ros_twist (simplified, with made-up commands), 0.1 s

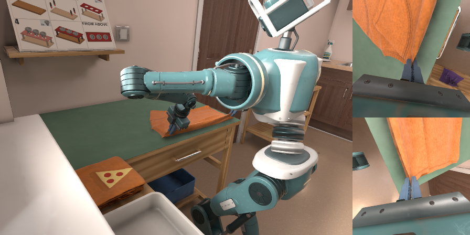R 345 -223 36, 42 -2 -91, 91 -3 42, 5. L 360 217 35, 43 0 -90, -90 4 -43, 4. Base. Camera -373 836 516, 69 -61 -39, -64 -77 7

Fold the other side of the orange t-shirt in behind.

right_twist: {linear: {x: 0.000, y: 0.000, z: 0.000}, angular: {x: 0.00, y: 0.00, z: 0.00}}
right_gripper: {position: 0.004}
left_twist: {linear: {x: 0.000, y: 0.000, z: 0.000}, angular: {x: 0.00, y: 0.00, z: 0.00}}
left_gripper: {position: 0.000}
cmd_vel: {linear: {x: -0.104, y: 0.000}, angular: {z: 0.00}}
